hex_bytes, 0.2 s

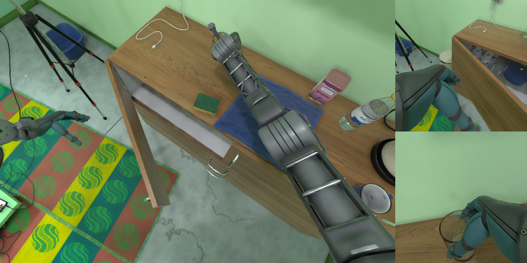R 105 590 639, -35 76 55, 84 0 54, 69, tips 16 2 126, 21 87 126, 3 86 126, -13 81 121. L -432 624 249, 59 80 -13, 13 -25 -96, 96, tips 15 12 123, 21 -106 124, 4 -106 125, -13 -107 122. Base. Camera 962, 0 93 36, 100 0 0

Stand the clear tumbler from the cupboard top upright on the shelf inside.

8BE7CB71285980D7816EF800800800800800800800800800800800800800800800800800800000800800800800800800800800800800800800800800800
